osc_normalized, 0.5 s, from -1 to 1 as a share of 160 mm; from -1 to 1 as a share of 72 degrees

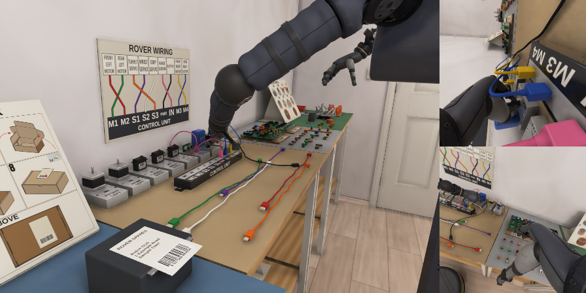R 463 -277 290, -13 32 -94, 92 39 1, 96, tips 15 -12 123, 21 106 124, 4 106 125, -13 107 122, -28 104 102. L 678 218 43, 73 19 -66, -36 92 -13, 0, tips 13 -37 123, 16 -58 125, 7 -45 63, -10 -43 56, -22 -42 51. Base. Camera -299 825 335, 80 -54 -25, -55 -83 2

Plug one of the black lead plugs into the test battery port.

[0.000, 0.000, 0.000, 0.000, 0.000, 0.000, -1.00, 0.000, 0.000, 0.000, 0.000, 0.000, 0.000, 0.000, 0.000, 0.000, 0.000, 0.000, 0.000, 0.000, 0.000, 0.000, 0.000, -0.022, 0.038, 0.005, 0.007, -0.032, 0.86, -0.052, 0.178, 0.064, -0.036, -0.190, 0.084, 0.000, 0.000, 0.000, 0.000, 0.000, 0.000, 0.000, 0.000, 0.000, 0.000, 0.000, 0.000]
